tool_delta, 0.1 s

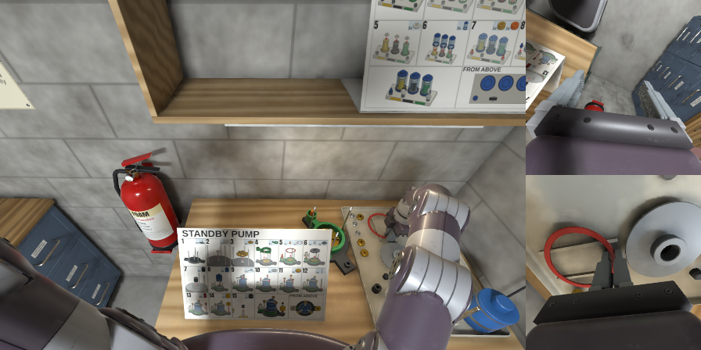R 481 779 474, 0 100 1, -1 1 -100, 9. L -384 589 118, 1 100 0, -96 1 -28, 94. Base. Camera 805, 0 69 72, 100 0 0

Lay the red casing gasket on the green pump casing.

R500500481500500499491 L500500500 B500500500
